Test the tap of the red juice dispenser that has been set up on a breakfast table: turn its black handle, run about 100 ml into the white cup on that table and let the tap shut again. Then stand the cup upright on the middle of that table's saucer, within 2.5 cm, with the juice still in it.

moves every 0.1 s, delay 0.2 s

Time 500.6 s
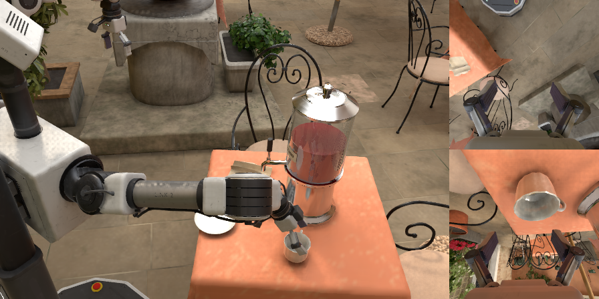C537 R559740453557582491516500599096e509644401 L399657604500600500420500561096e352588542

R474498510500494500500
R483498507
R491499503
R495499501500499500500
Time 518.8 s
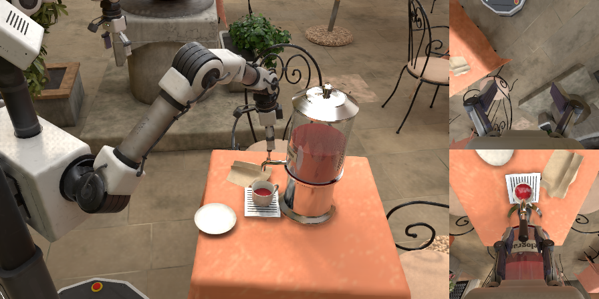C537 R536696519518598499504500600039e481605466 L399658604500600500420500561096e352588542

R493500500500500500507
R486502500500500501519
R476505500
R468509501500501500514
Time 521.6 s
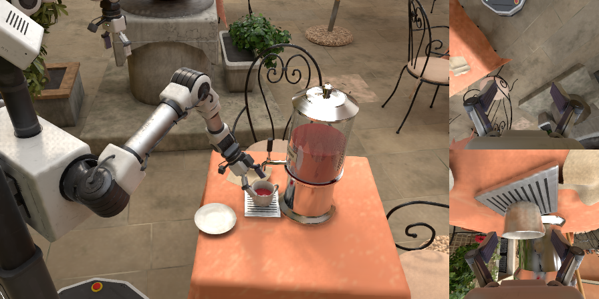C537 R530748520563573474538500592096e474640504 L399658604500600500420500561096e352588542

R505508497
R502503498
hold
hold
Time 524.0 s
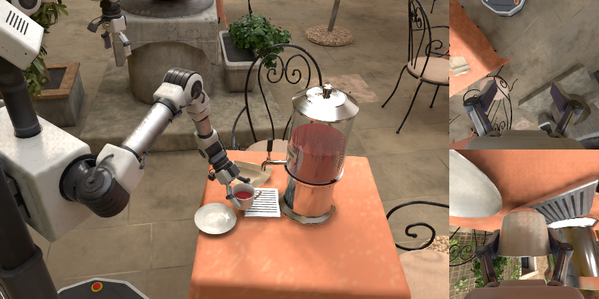C537 R516752510557571458559499580079e466641509 L399658604500600500420500561096e352588542

R468499482500519501500
R469499483500519501500
R472499485500517500500
R476499487500515500500
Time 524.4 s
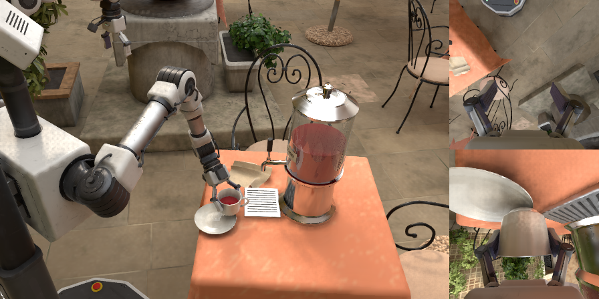C537 R502752502542570443580500559079e462640511 L399658604500600500420500561096e352588542

R483499490500511501500
R489499493500508501500
R494499496
hold
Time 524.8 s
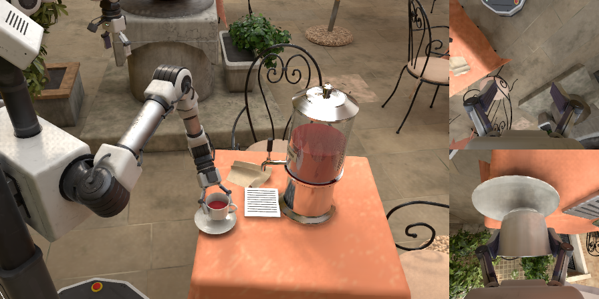C537 R493752497530571436591500542079e459639512 L399658604500600500420500561096e352588542

hold
hold
R499502498
R499506497
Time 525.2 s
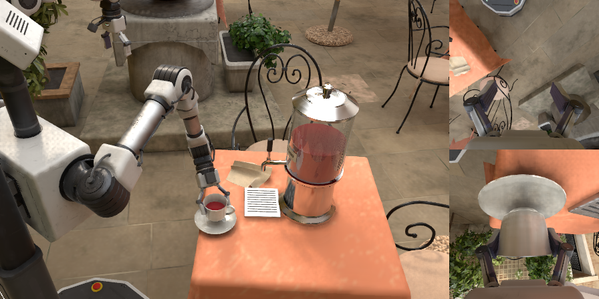C537 R491753496527571435592500539079e459639512 L399658604500600500420500561096e352588542

R499510497
R500510497
R499508498
R499504499
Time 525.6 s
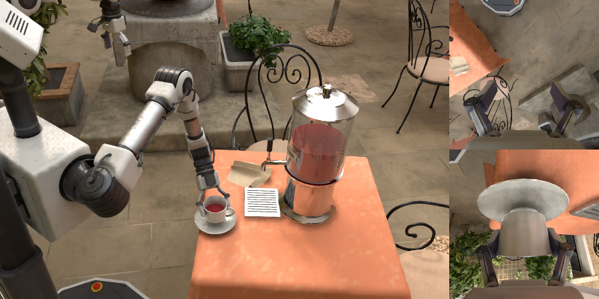C537 R491754495527571435592500539079e460641512 L399658604500600500420500561096e352588542

R499501499
hold
hold
hold
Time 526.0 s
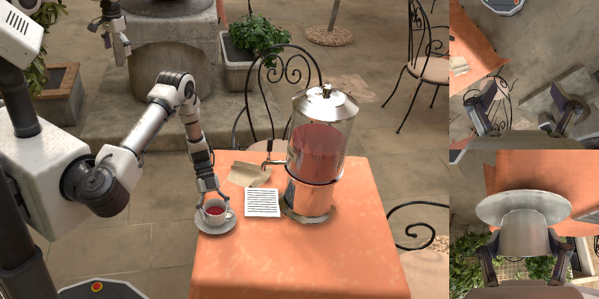C537 R491758495527571435592500539079e461644513 L399658604500600500420500561096e352588542

R500500499500500500516
hold
hold
hold
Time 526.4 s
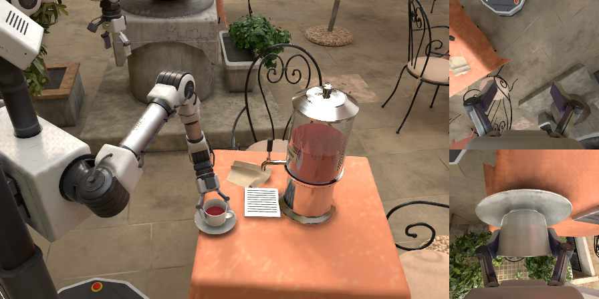C537 R491758495527571435592500539079e461644513 L399658604500600500420500561096e352588542

R499497500
R498492502
R497485506
R495477510501500500500
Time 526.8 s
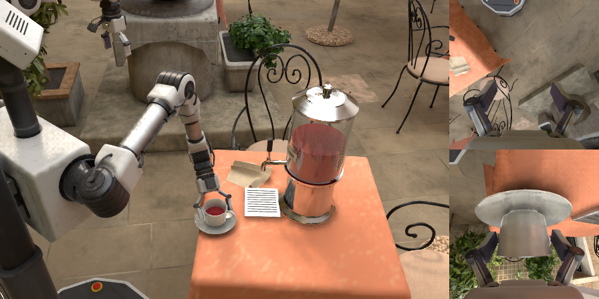C537 R491758495527571435592500539095e461644513 L399658604500600500420500561096e352588542

R494470512503500501500
R494465512506500502500
R494462512511501504500
R494460512515501507500
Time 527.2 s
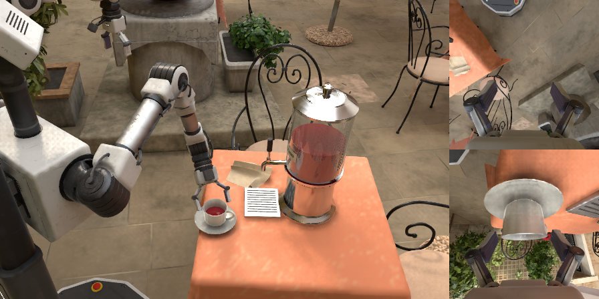C537 R489749499527572436592500539095e456636512 L399658604500600500420500561096e352588542

R495461512517500508500
R496462511517500508500
R496467509515501507500
R497476506511501505500
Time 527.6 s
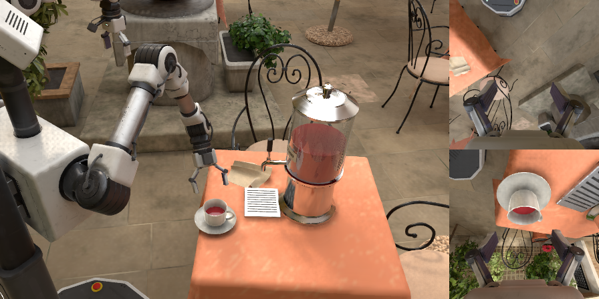C537 R487736503522582448592500539095e450618504 L399658604500600500420500561096e352588542

R498486504506500503500
R499494502503500502500
hold
hold
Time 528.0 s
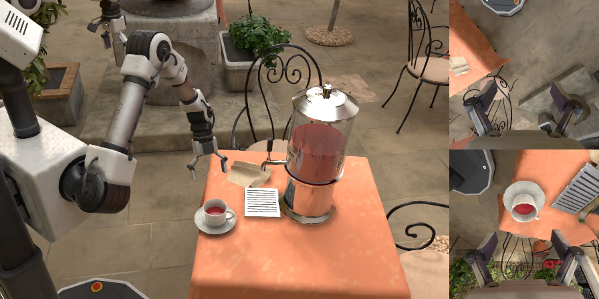C537 R486724507516592464592500539095e448607495 L399657604500600500420500561096e352588542

hold
hold
hold
hold
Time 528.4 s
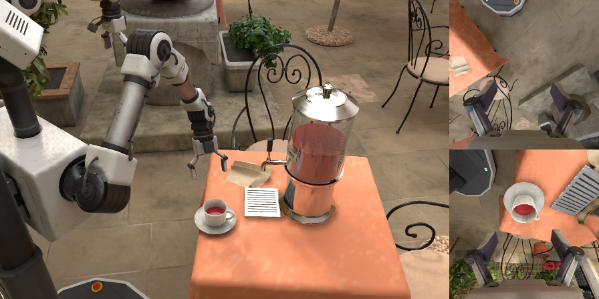C537 R486724507514593466592500539095e449606495 L399658604500600500420500561096e352588542

hold
hold
hold
hold
